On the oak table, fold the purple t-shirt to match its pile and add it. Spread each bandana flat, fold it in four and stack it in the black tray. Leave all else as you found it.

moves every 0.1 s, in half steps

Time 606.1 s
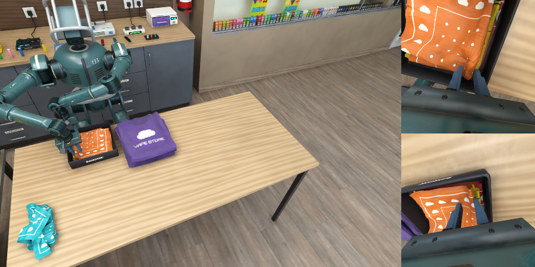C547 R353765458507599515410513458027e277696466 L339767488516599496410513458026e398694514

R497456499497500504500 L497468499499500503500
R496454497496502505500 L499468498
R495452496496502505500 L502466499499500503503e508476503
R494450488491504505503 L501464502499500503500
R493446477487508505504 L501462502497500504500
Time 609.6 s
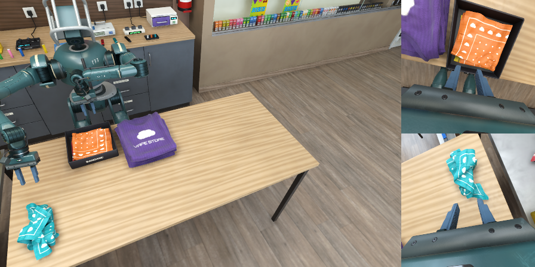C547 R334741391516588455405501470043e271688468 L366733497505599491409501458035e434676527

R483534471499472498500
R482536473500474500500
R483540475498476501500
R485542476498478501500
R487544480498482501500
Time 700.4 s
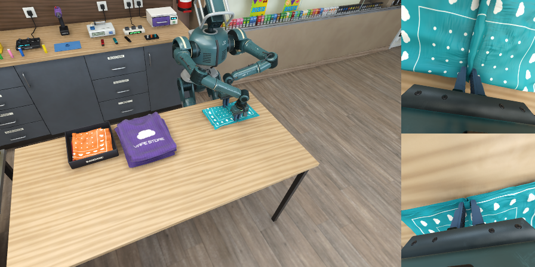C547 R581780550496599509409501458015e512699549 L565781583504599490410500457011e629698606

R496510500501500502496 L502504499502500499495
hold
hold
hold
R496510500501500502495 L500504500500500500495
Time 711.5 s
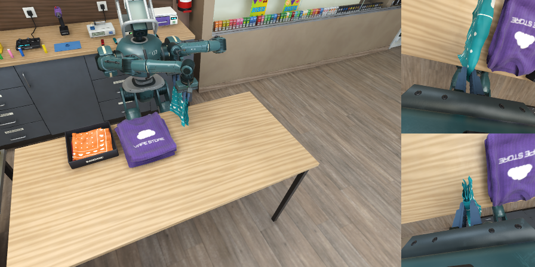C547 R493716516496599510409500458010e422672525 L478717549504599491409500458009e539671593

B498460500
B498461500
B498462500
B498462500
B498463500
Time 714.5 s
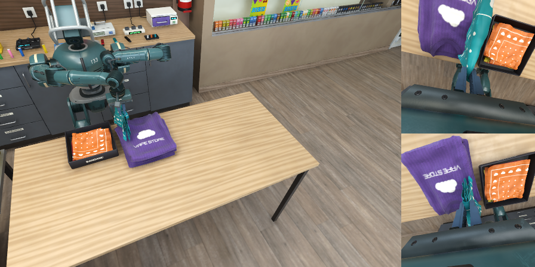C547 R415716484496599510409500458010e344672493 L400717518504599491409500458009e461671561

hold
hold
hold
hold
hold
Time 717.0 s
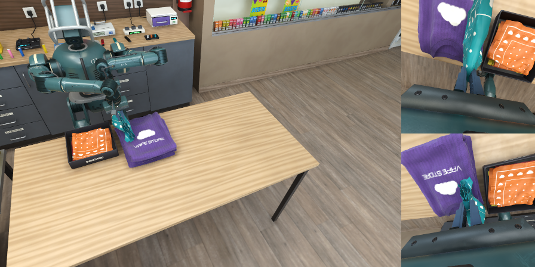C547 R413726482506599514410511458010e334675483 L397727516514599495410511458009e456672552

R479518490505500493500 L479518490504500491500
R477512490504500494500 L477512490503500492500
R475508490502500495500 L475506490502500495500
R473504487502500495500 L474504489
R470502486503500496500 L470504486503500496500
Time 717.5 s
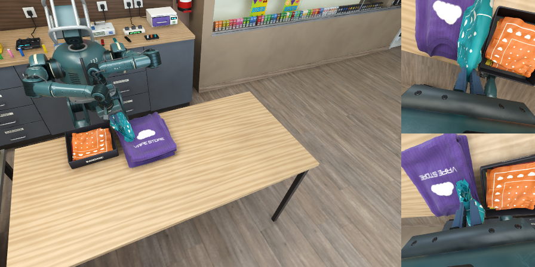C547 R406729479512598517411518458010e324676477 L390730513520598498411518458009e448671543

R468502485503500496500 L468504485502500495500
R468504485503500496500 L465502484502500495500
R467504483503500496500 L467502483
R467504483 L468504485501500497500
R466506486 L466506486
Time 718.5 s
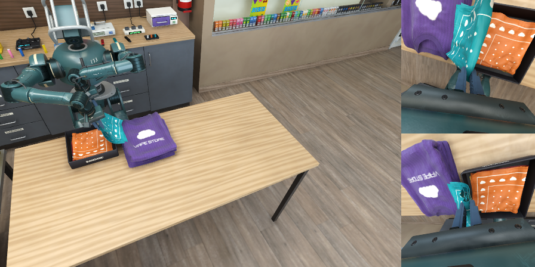C547 R388732471516597519412523459010e304679469 L372732505525597500412523459009e429670528

R466512486 L466512486501500502500
R468514485499498503500 L468512485
R469518484 L468514485499500503500
R470520486499500503500 L470518486
R470522486 L470520486499500503500
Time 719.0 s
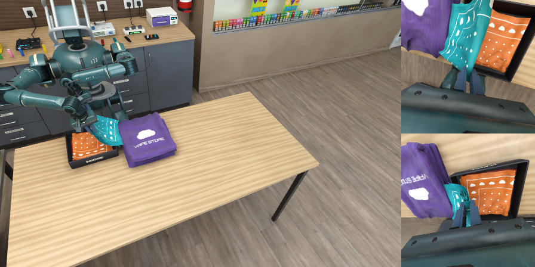C547 R379737467514597519412521458010e296681468 L363736500524597500412521458009e421673523

R471522488499500503500 L470522486499500503500
R470524486497500504500 L471522488497500504500
R471524488 L471522488
R474524489 L473522487
R473524487499500503500 L474522489499500503500
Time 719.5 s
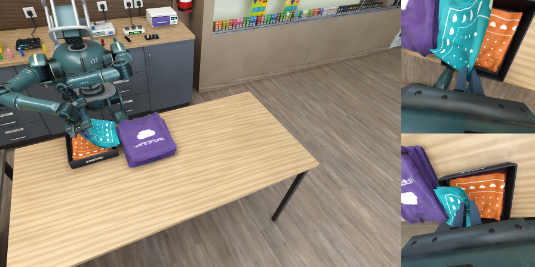C547 R371743463513598518411519458010e290684467 L356743497522598499411519458009e414677520

R474524489 L476522488
R477524490499500503500 L477522490499500503500
R477526490 L477522490
R478526489499500503500 L477524490499500503500
R479524490 L479524490497500504500
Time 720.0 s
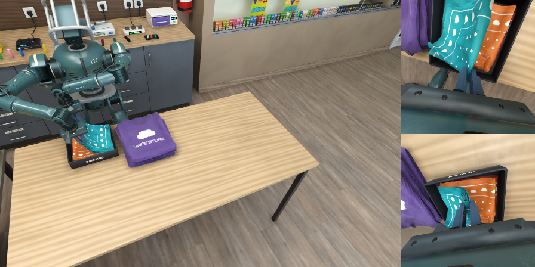C547 R365750460510598517411517458010e286687467 L349749494520598498411517458009e408681517

R480524492498500501500e491502500 L480522492
R480526492498500501500 L480522492
R482524491499500503500 L482522491
R484526490 L485522492499502503500
R485524492 L486522494e485508497
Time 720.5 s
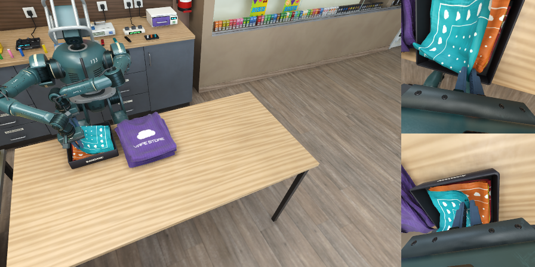C547 R360757458509598516411515458010e283689467 L344755491518598497410515458009e403685516

R486522494498500501500 L486522494
R486522494 L486522494498500501500
R488524495 L488522495
R488524495 L488520495
R491522496 L489520497
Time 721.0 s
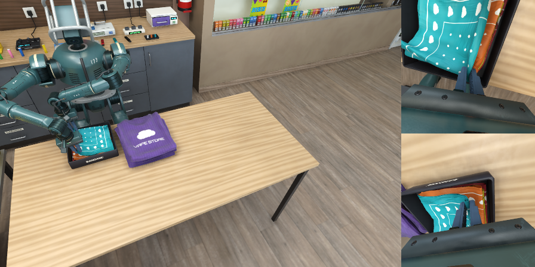C547 R356764456508598515410514458010e280691467 L341761490517598496410514458009e400688515

R491520496 L491520496
R494520496 L494518496
R494518496 L494516496
R496510497 L495510498
L498504501
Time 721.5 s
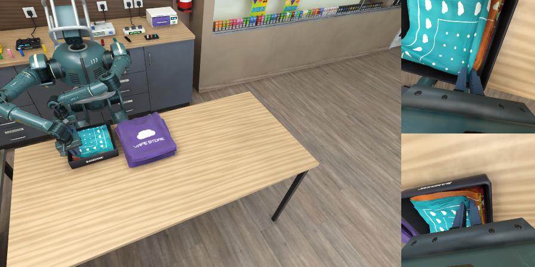C547 R354768455508598515410514458010e280694467 L339766489517598496410514458009e397691515

R500500500
hold
hold
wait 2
R500502500500500500509 L500500500
R500502500500500500510 L500502500500500500510
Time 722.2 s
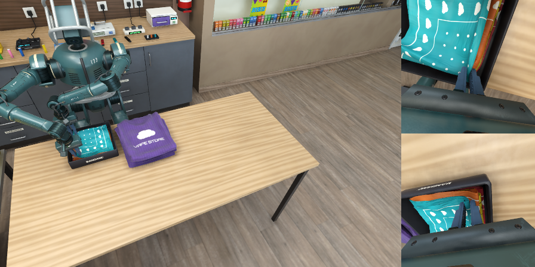C547 R354769455508598515410514458017e280694467 L339766489517598496410514458009e397691515

R500502500500500500505 L499502498500498500508
R500502500500500500506 L499502498500498500512
L498502501
L498500501500502500509
R497492499499500503500 L497490499501502502500
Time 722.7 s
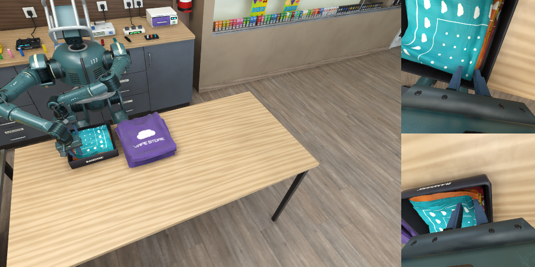C547 R354769455508598515410514458026e280694467 L338766489517598496410514458027e397692514

R497482499 L496476497499500503500
R500476500 L499468498
R500472500 L500464500499500503500
R499468498499500503500 L500462500499500503500
R497468499499500503503 L500460500499500503503e509474504
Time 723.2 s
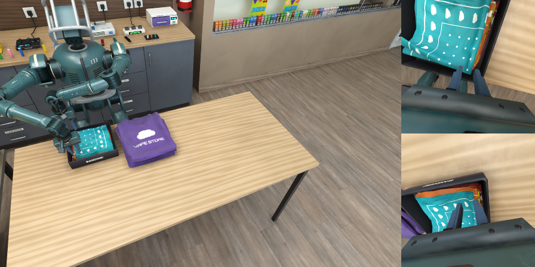C547 R354761455506599515410512458026e279691467 L338757489514599495410511458027e399688515

R497466499499500503500 L503458501497500504500e512472505
R497464499499500503500 L506456504497500504500e519474506
R499462498497500504500 L514454509498500505500e529474508
R498460496498500505500 L522452511498500505500
R497460495498500505500 L528456515498500505500
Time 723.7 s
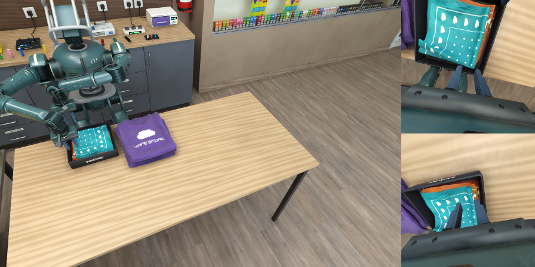C547 R353751454503599513410508458029e279686468 L341744491510599493410506458030e405680517

R496460493497500504500 L531462516498500505500
R495460491497500504500 L531470516
R495462489498500505500 L531478516499500503500
R495466489498500505500 L533482517
R493470490 L538486517499500503500
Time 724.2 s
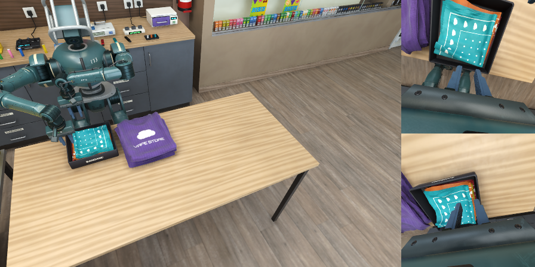C547 R352741452499599511410504458029e280681468 L350737495506599492409502458030e417676521

R490472489499500503500 L538488517
R486474487499500503500 L538490517
R486478485499500503500 L538492517498500501500
R483480484499500503500 L536494517
R486482485499500503500 L534496514e535494520
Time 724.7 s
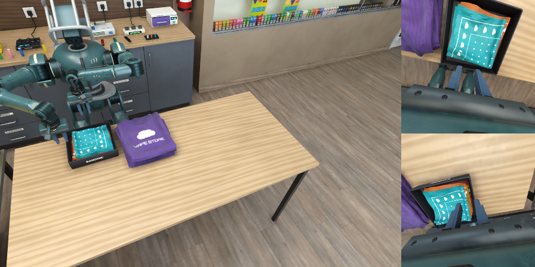C547 R348734448497599510409501458029e279678469 L360735500505599490409500458030e428675526

R486486487499500503500 L529498512501500502500e530494518
R492492493 L518500509
R496498497
L500500500
hold
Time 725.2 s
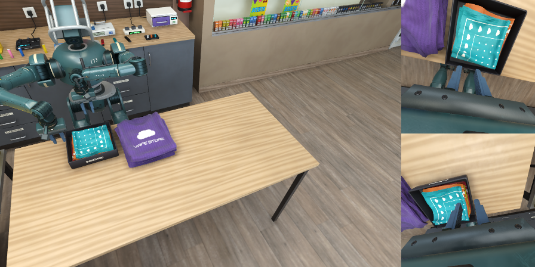C547 R346733446496599510409500457029e278677470 L364735501504599491409500458030e433675528

L499502498500500500508
L504512491
L511526483503500501516
L515534477505498502500
L517540476506498504512
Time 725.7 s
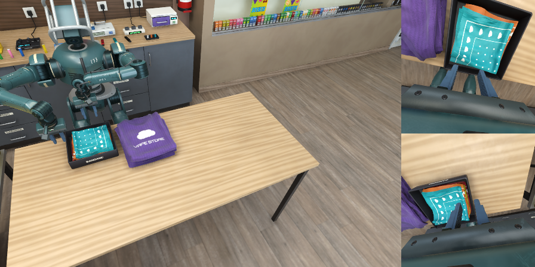C547 R346733446496599510409500458029e278677470 L366740497503600493410500457051e433678528

L515546477506500504500
L513550477506500504513
L511552481506500504500
L508552485506500504504
L505550488
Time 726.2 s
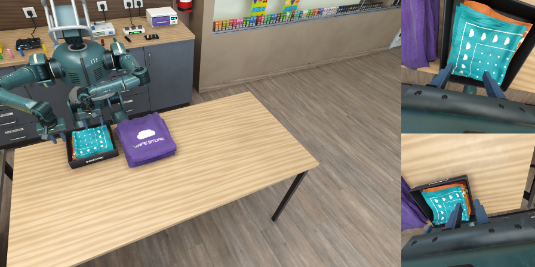C547 R346733446496599510409500458029e278677470 L369754492500600500410500457071e435688526

L504548494
L502542495500500500500
L501536497
L497522504e496506497
L495510512e497494499
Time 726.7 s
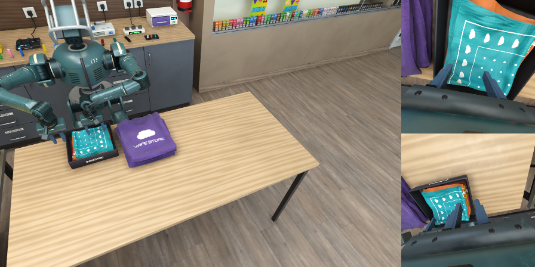C547 R346733446496599510409500458029e278677470 L369764492500600500410500457071e434694525

L492506515e500498500
L492506515
L492508515
L492512515
L494514514
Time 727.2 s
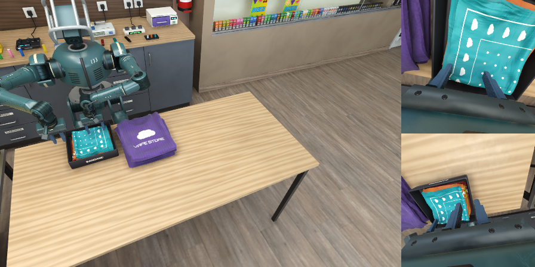C547 R346733446496599510409500458029e278677470 L367766496500600500410500457071e434694525

L495514512
L495516512
L494518510
L497518508
L498518505
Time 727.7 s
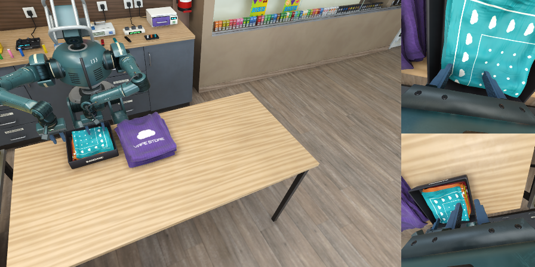C547 R346733446496599510409500458029e278677470 L366771499500600500410500457071e434697525

L497518504
L497516504
L501510502
hold
hold
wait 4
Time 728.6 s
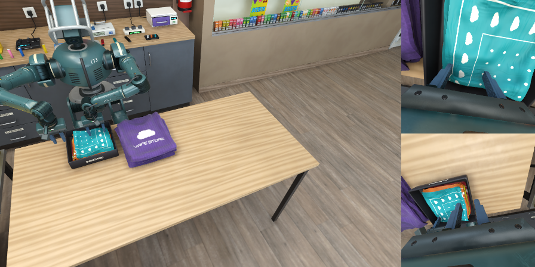C547 R346733446496599510409500458029e278677470 L366773500500600500410500457071e433699524

L500504500
L500506500
L500508500
L500508500
L498508501
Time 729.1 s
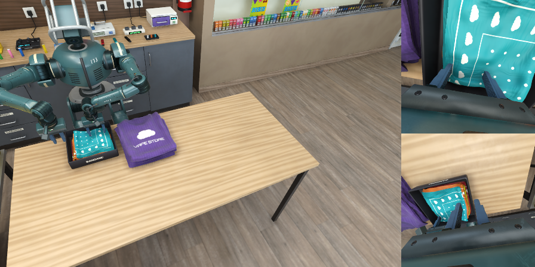C547 R346733446496599510409500458029e278677470 L366775500500600500410500457071e433699524

L498508501
L500510500
L500510500
L500508500
hold
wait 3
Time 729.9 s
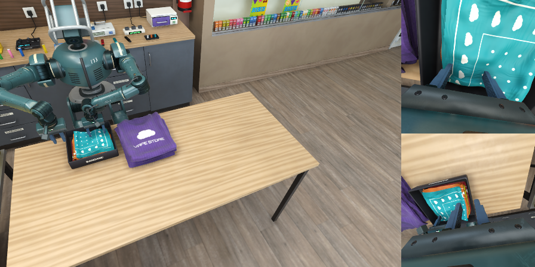C547 R346733447496599510409500458029e278677470 L366776500500600500410500457071e433700524

L501492502
L501478502
L500468500
L500462500
L500458500e501472502
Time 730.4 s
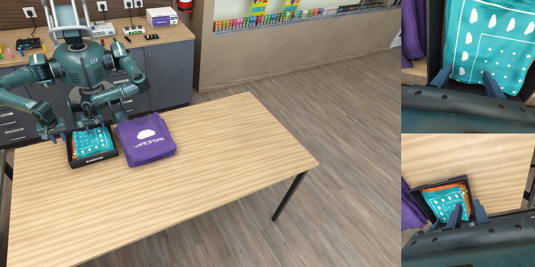C547 R346733446496599510409500458029e278677470 L366769500500600500410500457071e434697525

L500456500e502466504
Re501494502 L500454500e502470504
L499450503499500498497
L499448503496500497500
L502450504495500498500
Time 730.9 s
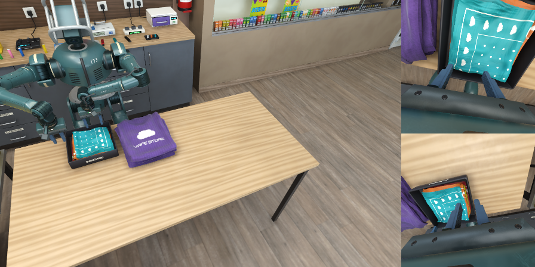C547 R346733446496599510409500458029e279677470 L366756500501600498410500457068e434688526

L503450505495500498500
L501452506495500498496
L502454508496500497500
L503456510496500497500
L504458507496500497500
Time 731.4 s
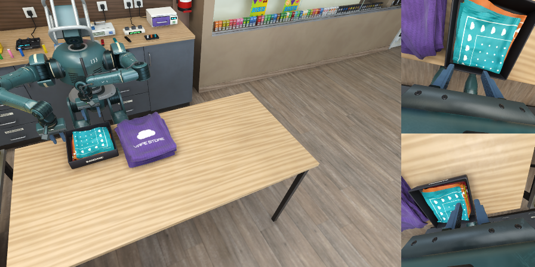C547 R346733446496599510409500458029e279677470 L366743502503600493410500457064e435681528

L502462508496500497496
L502466508496500497500
L504472507496500497500
L501484502
L500496500
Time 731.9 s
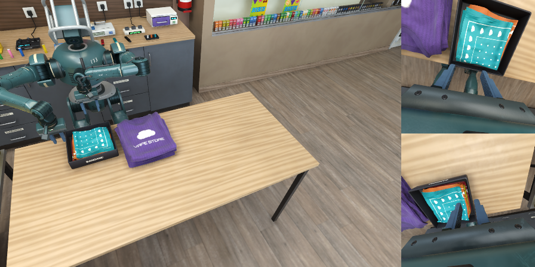C547 R346733446496599510409500458029e279677470 L367735503505599490410500457060e436676530

L500500500
hold
R501500502498500501505 L503498501
R497494508 L514494506
R493486517497500499508 L527486513500500500503e525488523
R491482522496500497500 L534482518
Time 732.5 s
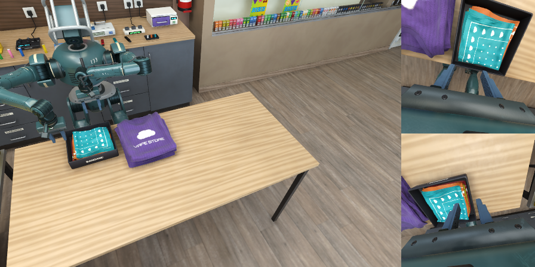C547 R346732448496600508409500458038e277676470 L370733505505599490410500457063e438675532

R490480528496500497505 L537480519
R490478528495500498500 L542478521
R489478531495500498506 L546476524500500500505
R488476533496500497500 L549474524
R488474533496500497506 L551472525
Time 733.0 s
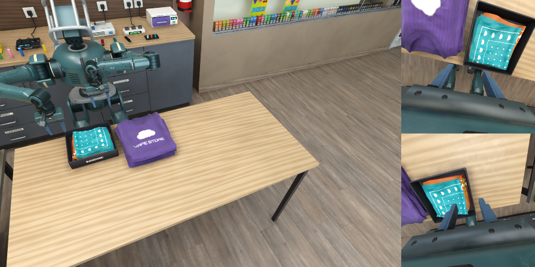C547 R343726456498600504409500458049e270673473 L381727511504599490410500457068e449673542

R487474536494500496500 L554472526
R487472536494500496506 L555472528502500499505
R487472536495500498500 L554472526
R487474536495500498506 L554472526
R487474536495500498500 L552472527e531498560
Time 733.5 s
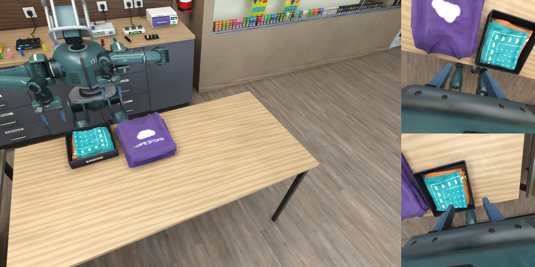C547 R339718466501600498409500458067e263670477 L396719519504599491409500458073e460674558

R486474534495500498505 L552472527499500498504
R487474531496500497500 L550474526
R489476531496500497504e483484515 L546476524
R491478530496500497500 L544476520
R490480528496500497504 L541478519502500499503
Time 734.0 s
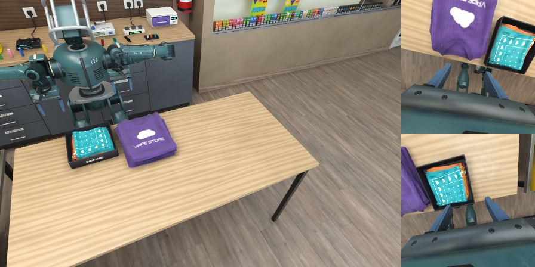C547 R335711475503600493409500458076e259667480 L409712525504599490409500458077e466675573

R490482523496500497500 L536482517
R492486520497500499500 L531484516
R495492512498500501500 L518490509
hold
R500500500
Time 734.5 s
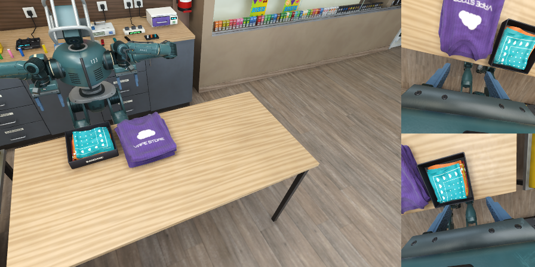C547 R334708479504599490409500458080e257665482 L416708529504599491409500458080e468676579

hold
hold
hold
hold
hold
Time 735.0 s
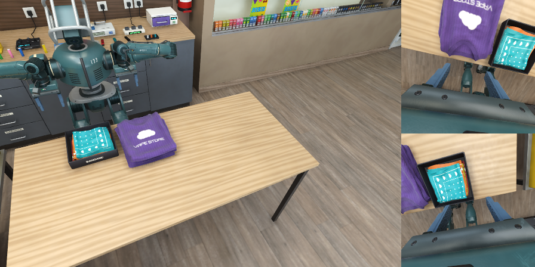C547 R334708479504599491409500458080e257665482 L416708529505599491409500458080e468676579

hold
hold
hold
hold
hold
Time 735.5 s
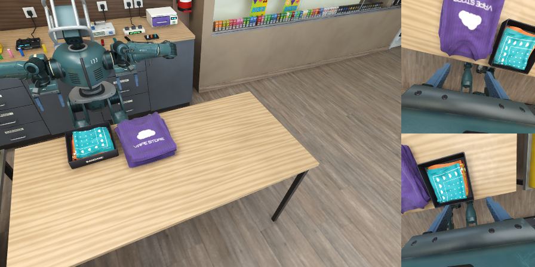C547 R334708479504599491409500458080e257665482 L416708529505599491409500458080e468676579

done
